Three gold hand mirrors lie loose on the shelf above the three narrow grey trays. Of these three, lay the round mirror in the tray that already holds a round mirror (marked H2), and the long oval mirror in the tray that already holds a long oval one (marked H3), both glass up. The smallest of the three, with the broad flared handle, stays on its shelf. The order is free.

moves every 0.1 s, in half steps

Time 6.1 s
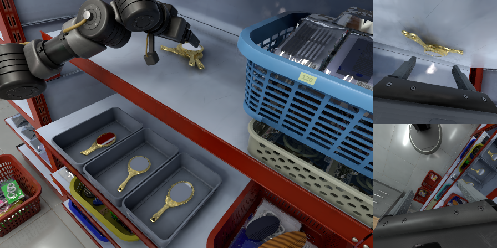C540 R442530263500600500489500599110e413456199 L504565415540555573411502546090e414576370

L515510535484480512500
L513506529487484509500
L509504522490488507500
L504502510493494504500
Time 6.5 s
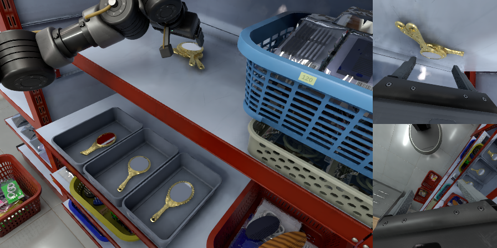C540 R442530263500600500489500599110e413456199 L506566421528564572407500537090e422567367

L501500504
hold
hold
hold
L513506518
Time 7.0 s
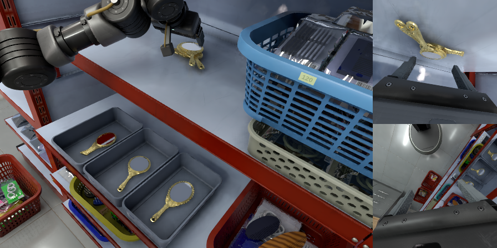C540 R442530263500600500489500599110e413456199 L506566421528565571407500536090e423566367

L528514537
L533524543
L529528535
L517528522
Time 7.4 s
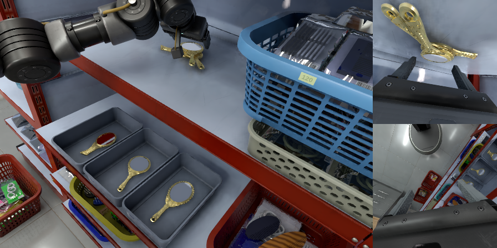C540 R442530263500600500489500599110e413456199 L512571429528565571407500536090e427560365

L508524512
hold
L500504500
hold
L500500500500500500471
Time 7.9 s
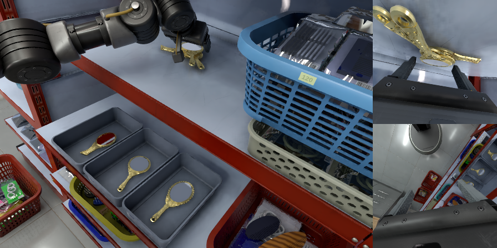C540 R442530263500600500489500599110e413456199 L513574430528565571407500536090e428560364

hold
hold
hold
hold
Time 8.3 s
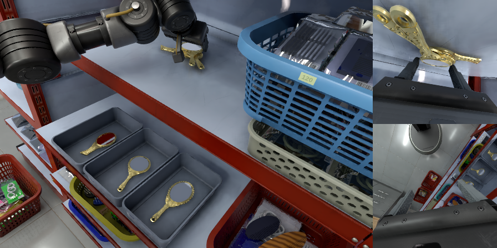C540 R442530263500600500489500599110e413456199 L513574430528565571407500536074e428560364

hold
L500496497
L497484494
L494470487
L480466475
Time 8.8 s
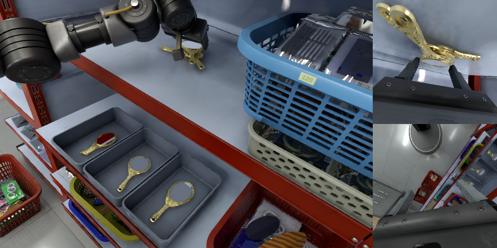C540 R442530263500600500489500599110e413456199 L512571429528565571407500536074e428560364

L471470462
L468478462
L473484468
L485492481
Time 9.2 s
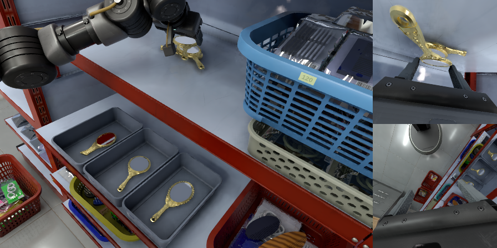C540 R442530263500600500489500599110e413456199 L507567422528564571407500537074e424566367

L495498491
hold
hold
hold
hold
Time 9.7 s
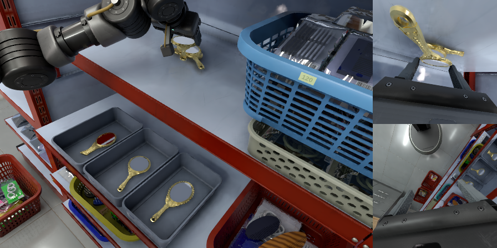C540 R442530263500600500489500599110e413456199 L506566421528565571407500536074e423566367

Le497494506
hold
Le498486507
Le500482508
